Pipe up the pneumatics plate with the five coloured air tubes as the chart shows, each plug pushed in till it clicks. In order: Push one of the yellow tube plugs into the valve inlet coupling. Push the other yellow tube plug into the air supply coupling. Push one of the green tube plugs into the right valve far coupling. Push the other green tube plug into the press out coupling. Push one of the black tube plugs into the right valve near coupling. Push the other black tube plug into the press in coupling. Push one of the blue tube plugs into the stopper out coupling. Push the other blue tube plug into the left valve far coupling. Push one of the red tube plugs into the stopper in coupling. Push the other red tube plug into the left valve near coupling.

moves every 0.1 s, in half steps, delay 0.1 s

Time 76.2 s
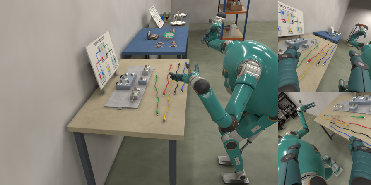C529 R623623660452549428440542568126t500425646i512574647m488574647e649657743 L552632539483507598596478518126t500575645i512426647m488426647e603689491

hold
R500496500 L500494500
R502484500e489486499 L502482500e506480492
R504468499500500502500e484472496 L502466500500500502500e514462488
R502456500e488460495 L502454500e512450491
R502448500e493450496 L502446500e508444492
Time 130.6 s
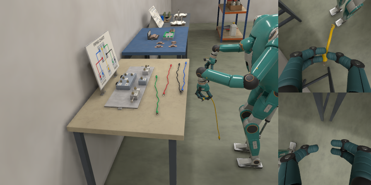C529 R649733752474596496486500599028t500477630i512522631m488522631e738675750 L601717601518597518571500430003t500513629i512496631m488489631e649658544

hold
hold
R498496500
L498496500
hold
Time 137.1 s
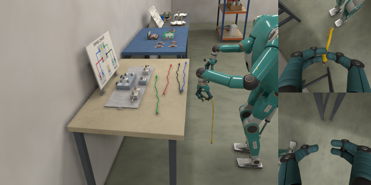C529 R649733752474597496486500599028t500477630i512522631m488522631e738675750 L601717601518597518571499430002t500512629i512498631m488489631e648658544

hold
hold
hold
hold
hold
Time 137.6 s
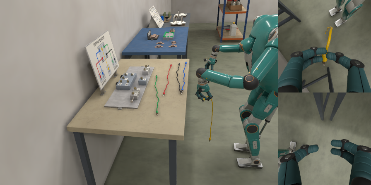C529 R649733752474597496486500599028t500477630i512522631m488522631e738675750 L601717601518597518571499430002t500512629i512498631m488489631e648658544

hold
hold
hold
hold
hold
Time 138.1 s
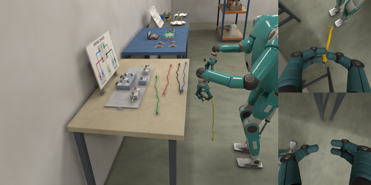C529 R649733752474597496486500599028t500477630i512522631m488522631e738675750 L601717601518597518571499430001t500512629i512498631m488489631e648658544

hold
hold
hold
hold
hold
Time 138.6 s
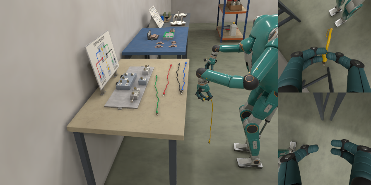C529 R649733752474597496486500599028t500477630i512522631m488522631e738675750 L601717601518597518571499430001t500512629i512498631m488489631e648658544

hold
hold
hold
hold
R500482500500500502500 L502496498
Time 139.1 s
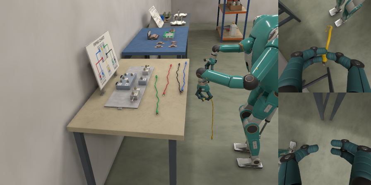C529 R649733752474597496486500599028t500477630i512522631m488522631e738675750 L601717601518597518571499430001t500512629i512498631m488489631e648658544

R498460498 L501490496502496500500
R496426499499500504500 L504482489502494500500
R492390500498500509500 L507476484502492500500
R489354498498500511500 L507466478504488499500
R487328497499500513500 L508456472504484499500
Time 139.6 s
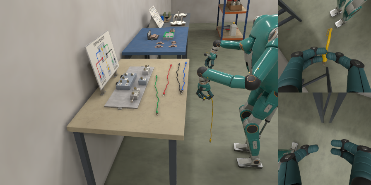C529 R648717752470595496486500599028t500477630i512522631m488522631e739672753 L602713599518596520574500433001t500512629i512498631m488489631e650657541

R487322497499500513500 L511446467506482499500
R487328499499500513500e461430564 L514440462505478497500
R487342499496500511500e472398578 L515430456505474497500
R487356499496500511500e476390569 L514422452507474496500
R485372499498500511500e478404550 L517414447508472498500
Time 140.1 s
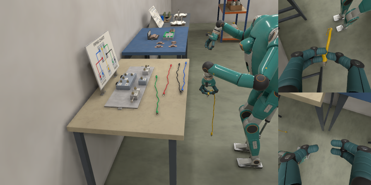C529 R644671751459591495486499599028t500477630i512522631m488522631e731655769 L605698589514595528586502449001t500512629i512498631m488489631e656652529

R487394497498500511500e474434528 L518414445507468496500
R487420497498500511500e476462513 L518410445509468496500
R487450497498500509500 L519412447509468496500
R487472499498500509500 L518410445508468498500
R488494501497500507500 L518412445507470496500e545438455
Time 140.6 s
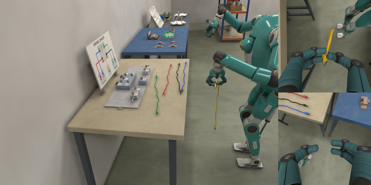C529 R641644750451587494486499599028t500477630i512522631m488522631e725638776 L609673574506592538597503477001t500512629i512498631m488489631e667640515

R488506501499500506500 L516410445509470496500e544436459
R489510498499500506500 L511408446510468498500e537456473
R491514498499500506500 L507408447508470500500
R492512500 L503408450508472500500e527462484
R494514499500500502500 L500410453510470500500e525452484
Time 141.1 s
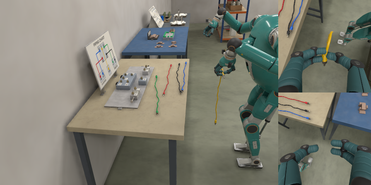C529 R637645750445583493486500599028t500477630i512522631m488522631e725641775 L613647559494589546600503507001t500512629i512498631m488489631e679627506

R496512499499500504500 L496406454511470502500e520456487
R498512498 L490406453511472502500e505468495
R498506498500500502500 L486406454511474504500e496470499
L482406457509474504500
R498502500 L479408460509474504500
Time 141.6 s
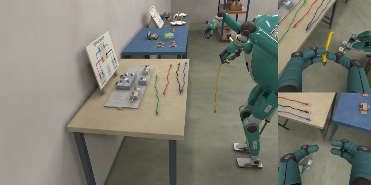C529 R636648750443582492486500599028t500477630i512522631m488522631e726644774 L611621546479583551594503534001t500512629i512498631m488489631e682616504

L477406460510474506500
R500500500 L477406460512474506500
L477410462512474506500
L478414464510476506500
L480422467508478507500t500478484i500518487m500520488
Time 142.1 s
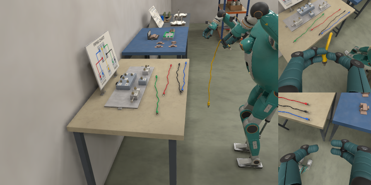C529 R636648750443582492486500599028t500477630i512522631m488522631e726644774 L605595535463577552583502556001t500512629i512499631m488489631e679603505

L483432471507480505500
L486442474507484505500
L487452480505486503500
L490462484503488503500
L493470487503492503500
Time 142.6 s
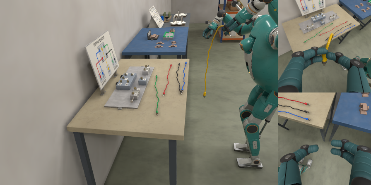C529 R636648750443582492486500599028t500477630i512522631m488522631e726644774 L600577527451571550572501570000t500511629i512499631m488489631e679589508

L494480491502494502500
L497488495
hold
hold
L500500500
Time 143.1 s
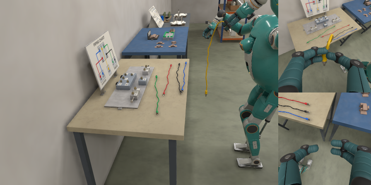C529 R636648750443582492486500599028t500477630i512522631m488522631e726644774 L599572524448570548568500573000t500511629i512499631m488489631e679585509

hold
hold
hold
hold
hold
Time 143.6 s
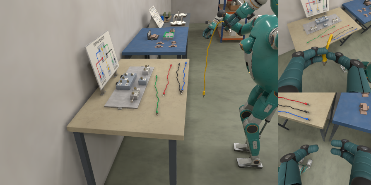C529 R636648750443582493486500599028t500477630i512522631m488522631e726644774 L599572524448570548568501573000t500511629i512500631m488489631e679585509

hold
hold
hold
hold
hold
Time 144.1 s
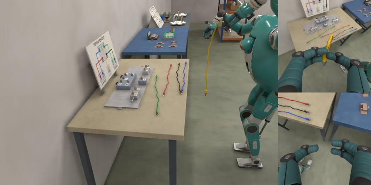C529 R636648750443582493486500599028t500477630i512522631m488522631e726644774 L599572524448570548568501573000t500511629i512500631m488489631e679585509

hold
hold
hold
hold
hold
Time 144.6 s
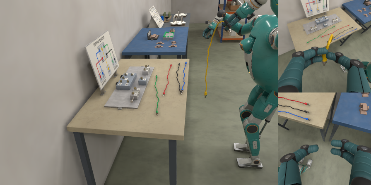C529 R636648750443582493486500599028t500477630i512522631m488522631e726644774 L599572524448570548568501573000t500511630i512500631m488489631e679585509

hold
hold
hold
hold
hold
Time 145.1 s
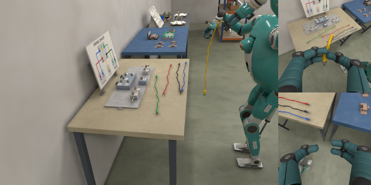C529 R636648750443582492486500599028t500477630i512522631m488522631e726644774 L599572524448570548568501573000t500511630i512500631m488489631e679585509

hold
hold
hold
hold
hold
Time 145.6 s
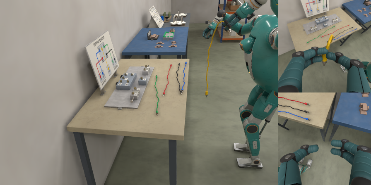C529 R636648750443582492486500599028t500477630i512522631m488522631e726644774 L599572524448570548568501573000t500511630i512500631m488489631e679585509

hold
hold
hold
hold
hold
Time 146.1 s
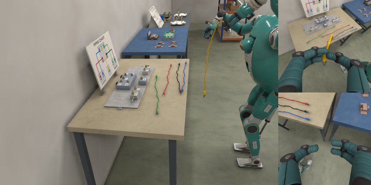C529 R636648750443582492486500599028t500477630i512522631m488522631e726644774 L599572524448570548568501573000t500511630i512500631m488489631e679585509

hold
hold
hold
hold
hold
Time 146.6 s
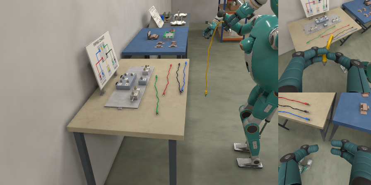C529 R636648750443582492486500599028t500477630i512522631m488522631e726644774 L599572524448570548568501573000t500511630i512500631m488489631e679585509

hold
hold
hold
hold
hold
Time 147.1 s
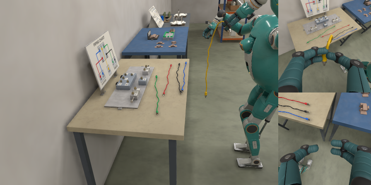C529 R636648750443582492486500599028t500477630i512522631m488522631e726644774 L599572524448570548568501573000t500511630i512500631m488489631e679585509

hold
hold
hold
hold
B503501500
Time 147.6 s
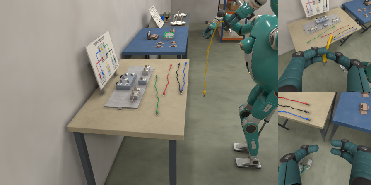C529 R636648750443582492486500599028t500477630i512522631m488522631e726644774 L599572524448570548568501573000t500511630i512500631m488489631e679585509

B509505500
B517509500
L491504498502500500500 B526514500
B534518500
B541522500
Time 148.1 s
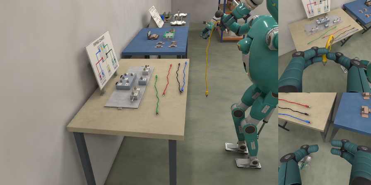C529 R629648748443582492486500599028t500477630i512522631m488522631e718644772 L592571522447570549568501573000t500511630i512500631m488489631e671585507

B547525500
B551527500
B555529500
B557530500
B559531499
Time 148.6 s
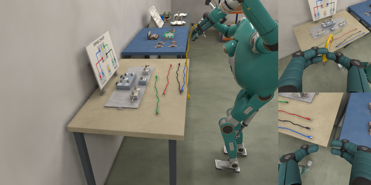C529 R600648740443582492486500599028t500477630i512522631m488522631e689644764 L562572514447570549568500573000t500511630i512500631m488489631e643585499

B559531499
B557531500
B554529500
B551527500
B547524500
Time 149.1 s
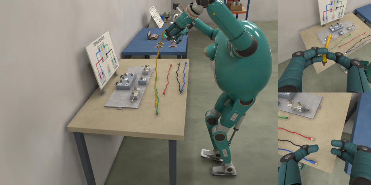C529 R564648729443582493486500599028t500477630i512522631m488522631e655644754 L526572504448570549568500573000t500511630i512500631m488489631e607585489

B541522500
B534518500
B526514500
B518510500
B510505500
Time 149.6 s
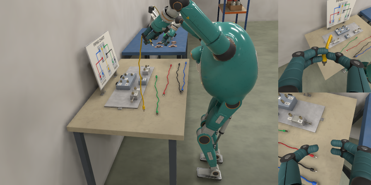C529 R541648723443582493486499599028t500477630i512522631m488522631e631644747 L503572497448570549568500573000t500511630i512500631m488489631e584585482

hold
hold
hold
hold
hold
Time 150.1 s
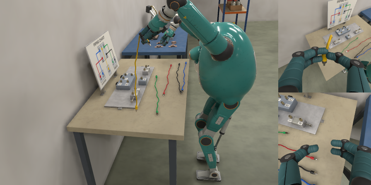C529 R539648723443582493486500599028t500477630i512522631m488522631e629644747 L501572497448570549568500573000t500511630i512500631m488489631e582585482

hold
hold
hold
hold
hold
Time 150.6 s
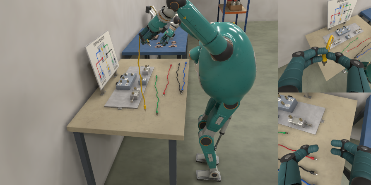C529 R539648722443582493486500599028t500477630i512522631m488522631e629644746 L501572497448570549568500573000t500511630i512500631m488489631e581585481

hold
hold
hold
hold
hold
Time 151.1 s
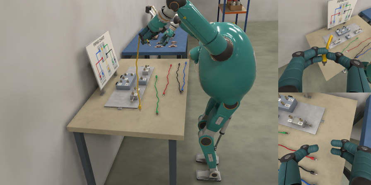C529 R539648722443582493486500599028t500477630i512522631m488522631e629644746 L501572497448570549568500573000t500511630i512500631m488489631e581585481

hold
hold
hold
hold
hold
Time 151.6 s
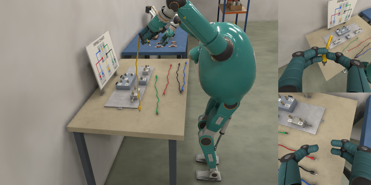C529 R539648722443582493486500599028t500477630i512522631m488522631e629644746 L501572497448570549568500573000t500511630i512500631m488489631e581585481

hold
Lt500478482i500519484m500521486
hold
hold
hold
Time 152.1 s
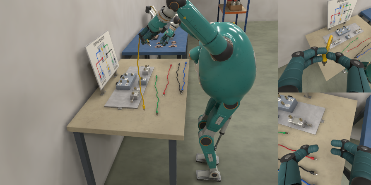C529 R539648722443582493486500599028t500477630i512522631m488522631e629644746 L501572497448570549568500573001t500512630i512499632m488489631e581585481

hold
hold
hold
hold
hold
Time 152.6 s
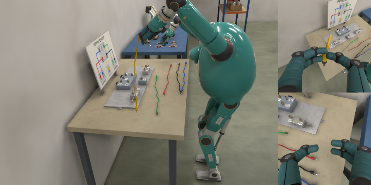C529 R539648722443582493486500599028t500477630i512522631m488522631e629644746 L501572497448570549568500573001t500512630i512499632m488489631e581585481

hold
hold
hold
hold
hold
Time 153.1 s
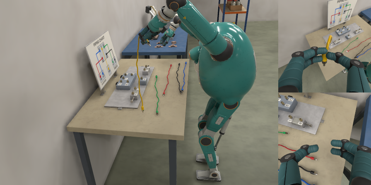C529 R539648722443582493486500599028t500477630i512522631m488522631e629644746 L501572497448570549568500573001t500512630i512499632m488489631e581585481

hold
hold
hold
hold
hold
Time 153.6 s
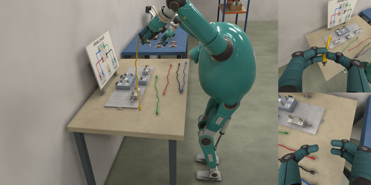C529 R539648722443582493486500599028t500477630i512522631m488522631e629644746 L501572497448570549568500573001t500511630i512499632m488489631e581585481

hold
hold
hold
hold
hold
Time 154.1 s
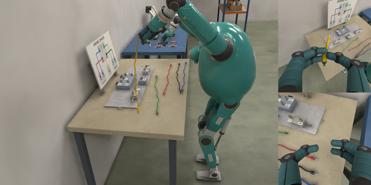C529 R539648722443582493486500599028t500477630i512522631m488522631e629644746 L501572497448570549568500573001t500511630i512499632m488489631e581585481

hold
hold
hold
hold
hold
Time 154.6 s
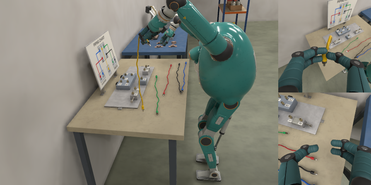C529 R539648722443582493486500599028t500477630i512522631m488522631e629644746 L501572497448570549568500573001t500512630i512499632m488489631e581585481

hold
hold
hold
hold
hold
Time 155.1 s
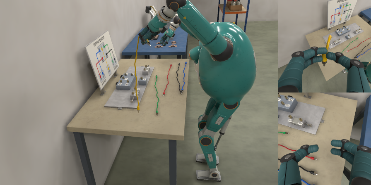C529 R539648722443582493486500599028t500477630i512522631m488522631e629644746 L501572497448570549568500573001t500512630i512498632m488489631e581585481

hold
hold
hold
hold
hold
